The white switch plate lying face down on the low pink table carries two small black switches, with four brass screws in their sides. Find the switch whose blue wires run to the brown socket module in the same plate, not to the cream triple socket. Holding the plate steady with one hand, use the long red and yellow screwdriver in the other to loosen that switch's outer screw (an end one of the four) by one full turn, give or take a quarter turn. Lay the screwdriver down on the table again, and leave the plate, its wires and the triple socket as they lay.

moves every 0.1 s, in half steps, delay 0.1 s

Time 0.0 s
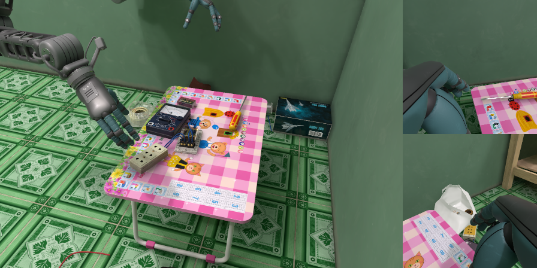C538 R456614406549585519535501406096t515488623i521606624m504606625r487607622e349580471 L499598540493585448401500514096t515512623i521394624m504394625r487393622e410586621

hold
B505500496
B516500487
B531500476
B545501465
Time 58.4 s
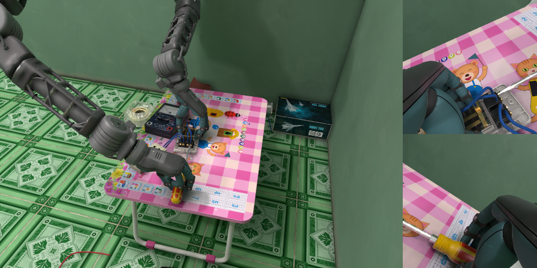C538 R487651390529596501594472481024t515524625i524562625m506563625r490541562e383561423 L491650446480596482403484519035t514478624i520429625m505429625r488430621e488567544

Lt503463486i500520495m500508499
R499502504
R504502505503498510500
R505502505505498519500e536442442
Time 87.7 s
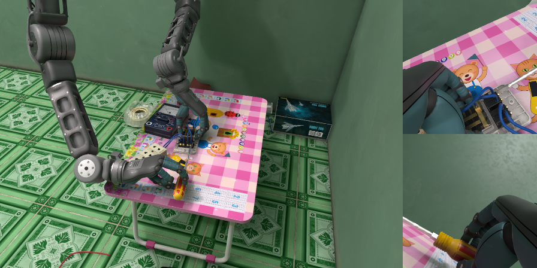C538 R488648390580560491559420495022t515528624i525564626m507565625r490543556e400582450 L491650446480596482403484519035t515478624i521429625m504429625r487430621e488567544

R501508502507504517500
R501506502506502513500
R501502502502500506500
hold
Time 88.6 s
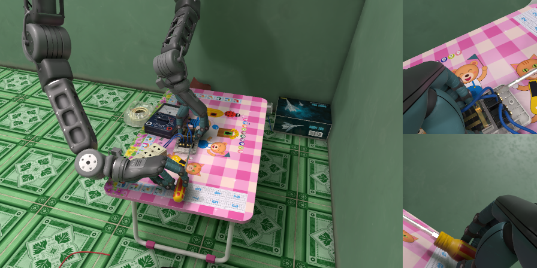C538 R488649390574567492566425492022t515527624i524564626m506565625r490543556e396582451 L491650446480596482403484519035t515478624i521429625m504429625r487430621e488567544

R499500502t503510498i499494498
Rt503509498m500496498r500500501
R499500502501502502500t502507499i500496499m500497499r500499502
R501502502501502510500m500498499r500499503
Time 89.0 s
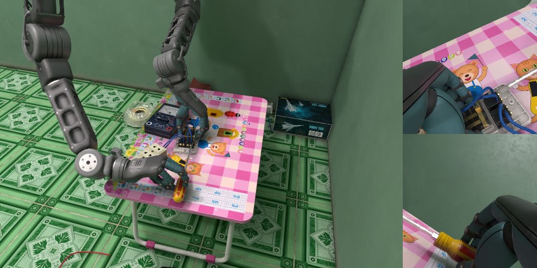C538 R488649390574567492566425492023t516526625i524564626m506565625r490543556e396582452 L491650446480596482403484519035t515478624i521429625m504429625r487430621e488567544

R501502502503502518500t502507498r500499503
R502500501504502522500i499497499r500499503e462492490
R503500503504500522500m500499499
R501500502502500514500t501506499r500499502
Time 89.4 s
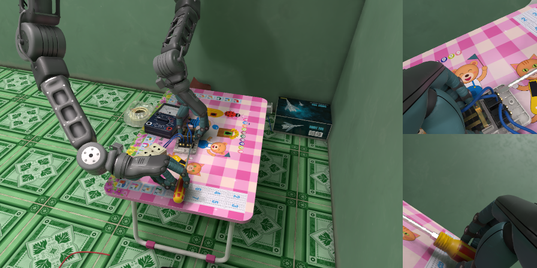C538 R488650390566574492574433490024t516526625i524564626m506565625r490542559e391581451 L491650446480596482403484519035t515478624i521429625m504429625r487430621e488567544

hold
Rm500498500
Rr500500501
R501500502501500502500
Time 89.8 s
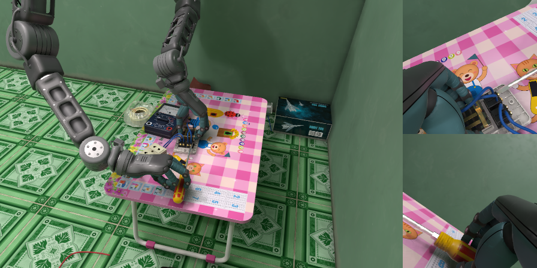C538 R488650390562578492578438489024t515526625i524564626m506565625r490541561e388580450 L492650446480596482403484519035t515478624i521429625m504429625r487430621e488567544

R502502501504500513500
R504502501508500527500
R504500501507500531500
R507502502507500533500 Lt502463486r501505499
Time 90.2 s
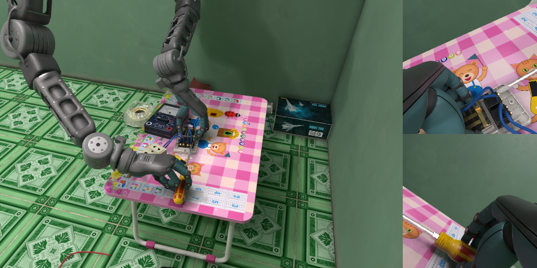C538 R488650390554584494583446488024t515526625i524564626m506565625r490541562e386578446 L491650446480596482403484520035t515478624i521429625m504429625r487430621e488567544

R509502504508498535500
R509498504506498536500
R505500503505498534500e520424407
R503502503507500531500
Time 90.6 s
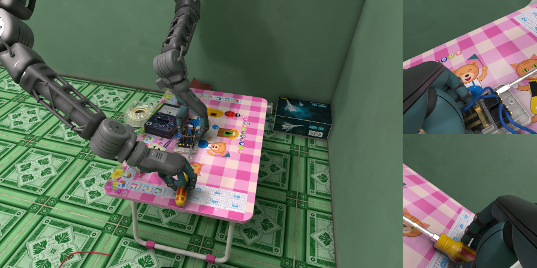C538 R489651391528596498595472487023t516527625i524564626m506565625r490541562e385562423 L491650446481596482403484519035t515478624i521429625m504429625r488430621e488567544

R501502502506502521500
hold
R495504505501500502500
hold
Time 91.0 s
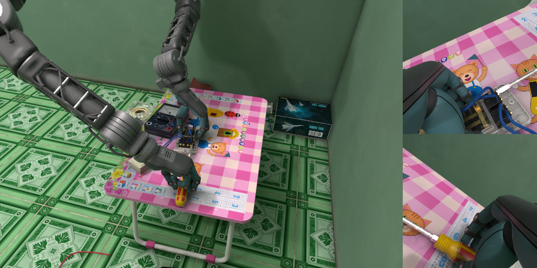C538 R489651390516599500598484486023t516527625i524564626m506565625r490541562e388556417 L492650446480596482403484519035t515478624i521429625m504429625r488430621e488567544

Rt499504499
Rt499503500i500498500
R497502503t500501500i500499500m500499500
R497500503t501499500i500501500m500501500
Rt501497500i500503500m500504500
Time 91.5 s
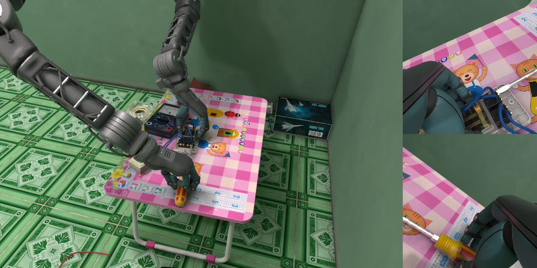C538 R489651390516599500598484486023t516526625i524564626m506565625r490541562e388556417 L492650446480596482403484519035t515478624i521429625m504429625r488430621e488567544

R499500504501500502500t500495500i500505500m500506500
R503500503504498513500i500507500r500500502
R506502498507498525500t499498500i500504500r500499503
R509504493508500535500t499500500r500499503
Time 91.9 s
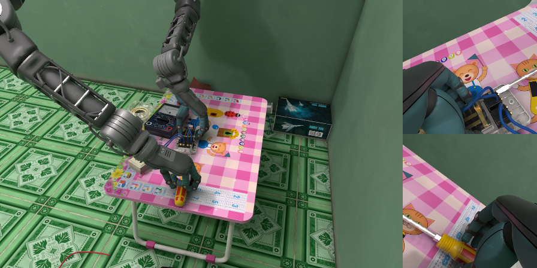C538 R489651391512599501598488487032t516522625i524569626m507570625r490541562e389555416 L491650446481596482403484519035t515478624i521429625m504429625r488430621e488567544

R509506495508500543500r500500502
R507506496507498542500
R505504496507498531500r500500501
R502502499505500517500
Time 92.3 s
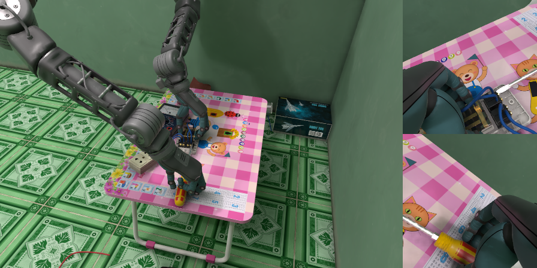C538 R490652390484599507598516488034t515522625i524571626m507571626r490540565e401554414 L492650446481596482403484519035t515478624i521429625m504429625r488430621e488567544

hold
hold
R499502502500498500500t500507500i500493500m500494500
hold
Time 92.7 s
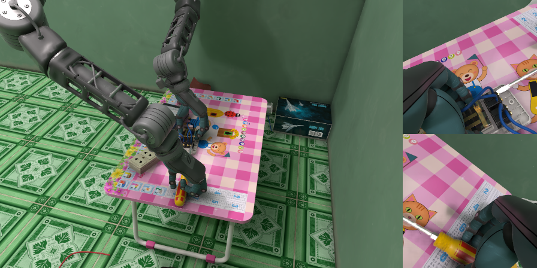C538 R490652390477597509596524488034t515522625i524571626m507571626r490540566e405555415 L491650446480596482403484519035t515478624i521429625m504429625r488430621e488567544

Rt500507500i500493500m500494500
R498500501t500502499i500497499m500499499
Rt500507498i499496499m500497499r500500499
Rt501508498r500500497
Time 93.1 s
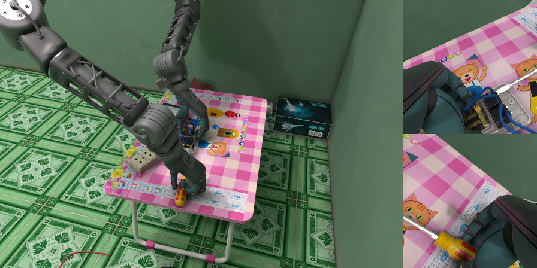C538 R490652390477597509596524489025t515526625i524565626m507566626r490540566e405555415 L492650446480596482403484519035t515478624i521429625m504429625r488430621e488567544

R498500501499500498500t501510498i499496499m500496499
R496498501497500490500t501514496i499492497m499494497r500500497
R497496503496500485500t502518495i499490497m499492497r500500497
R493498504495500481500m499492497
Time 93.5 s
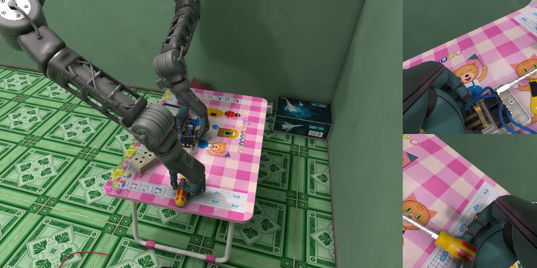C538 R490652389480598508597521489023t515527625i524565626m507566625r490540563e404555415 L492650446480596482403484519035t515478624i521429625m504429625r488430621e488567544

R495498504495500481500r500500497
R497498503496500487500m500492497r500501497
hold
hold
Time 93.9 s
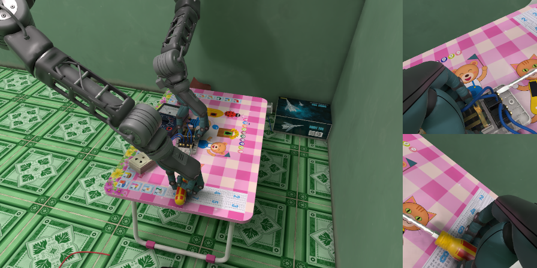C538 R489652390492600504599509488022t515528624i524565625m506565625r490540559e397554415 L491650446480596482403484519035t515478624i521429625m504429625r488430621e488567544

Rt502518494r500501498
hold
hold
R499502502t502518495r500501499
